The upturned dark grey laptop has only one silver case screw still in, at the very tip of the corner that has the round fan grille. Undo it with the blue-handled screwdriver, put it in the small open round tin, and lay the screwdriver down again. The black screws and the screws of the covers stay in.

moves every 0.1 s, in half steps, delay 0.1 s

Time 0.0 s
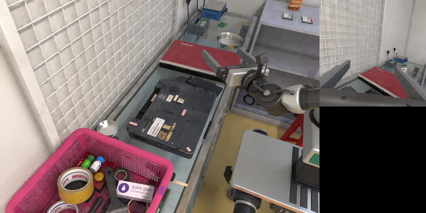C544 R559610434470507595595508529128e645562328

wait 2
R498506502498500500500
R495512508494500501500
R493522513488498503500
R490532517481498506500
R490544521473498508500e485470531
R486554523467498509500e480462540
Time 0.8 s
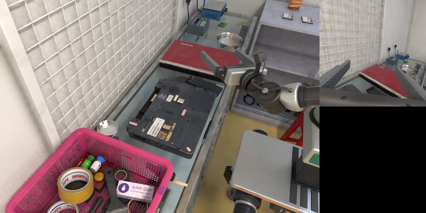C544 R557615437469515594595513529128e643559330

R484562525461498512500e477456550
R484570525456498516500e477456554
R482576520450498519500e476452562
R481580514444498523500e479448572
R477580508437500526500e480444581
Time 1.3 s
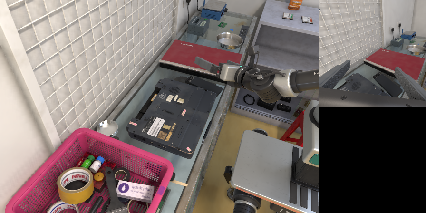C544 R553630442465541584592533523128e638550342

R476576502433504532500e486444589
R476556498428510539500e497442596
R476526496427522551500e515440600
R478494502424534561500e531440601
R477474510421546569500e540444606
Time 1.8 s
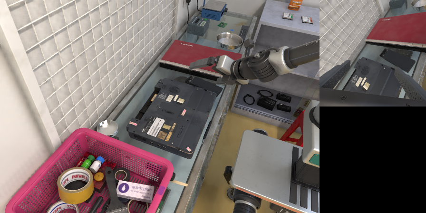C544 R548640442455565561576564488128e638538361

R478464518417554572500e546448611
R480462524413558572500e549456615
R484462523415556566500e553462618
R490474503438538542500e554472606
R501494472473508511500e547482581
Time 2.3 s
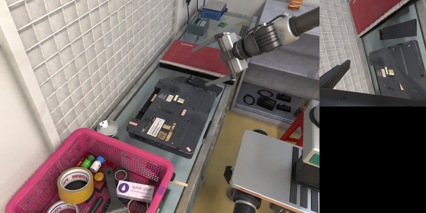C544 R545633445441570541529565430128e649529385

R509510449504482484500e535490556
R512518437523468472500e524494542
R514518439531464469500e516496542
R515518443533462467500
R513516445535462467500e502500546
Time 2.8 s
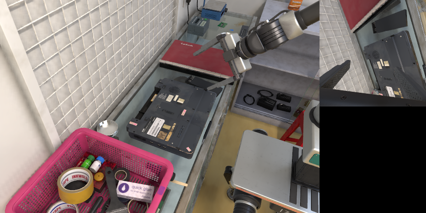C544 R547635435444575537545564438128e654527395

R513516449537460467500e493502548
R509516449537460469500e485504549
R509514453539460472500e476504542
R504512454541460474500e470506537
R502508456541460474500e463508533
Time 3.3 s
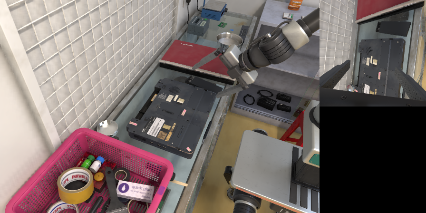C544 R549638424450575542573563473128e651528404

R500506456542460476500e457510528
R496504453542462478500e454510522
R494504453542462480500e448512515
R491500451542462482500e447514507
R491498451544464484500e446514501
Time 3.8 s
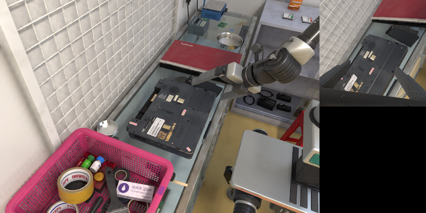C544 R549639415449569551584552515128e641530409

R489494449544464486500e446516495
R489494447541466488500e447518491
R487492445541466490500e449516485
R487490445539468492500e450516481
R487488443539470496500e452516475
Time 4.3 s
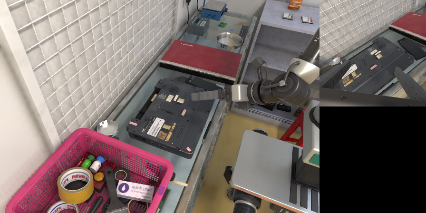C544 R546638404441558556580533550128e630534406

R489488443536472497500e456516474
R491488445534472497500e460516472
R491488445530474499500e465514471
R493486447528476499500e469514471
R495488449526480500500e471514469
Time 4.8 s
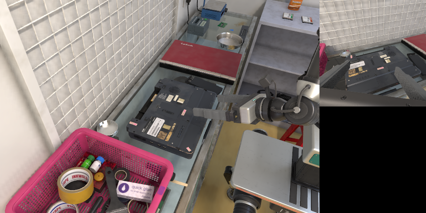C544 R544635391429544556567514573128e622537401

R496488453524482502500
R498490458522484502500
R499492464518486502500
R499492468516488502500
R500494474512490501500
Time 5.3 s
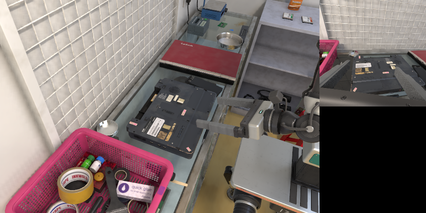C544 R544633382423534553558503582128e617540395

R500494480508492501500
R499496486506494501500
hold
hold
hold
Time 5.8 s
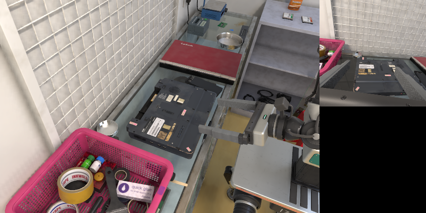C544 R543632379420532552554499584128e616540394

R494518481496498496460
R486536458493496491460
R477560429487492487460
R470574411487492485460
R467582398487492487460
